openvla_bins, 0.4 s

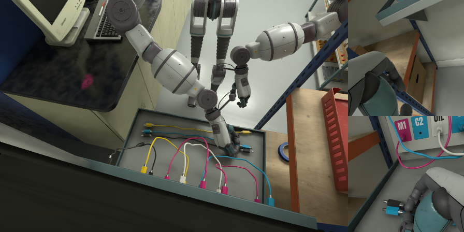R 277 129 746, 73 46 50, -24 86 -44, 0, tips 26 48 133, 27 71 135, 8 54 93. L 352 -86 962, 7 46 88, -34 -82 46, 16, tips 24 -32 133, 25 -84 135, 9 -54 93. Base. Camera 1539, -7 -46 -88

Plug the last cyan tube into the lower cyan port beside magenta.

128 128 128 128 128 128 0 129 130 128 128 128 128 128 128 128 128 128 128 128 128 128 36 128 128 128 128 128 128 128 128 128 128 128 128
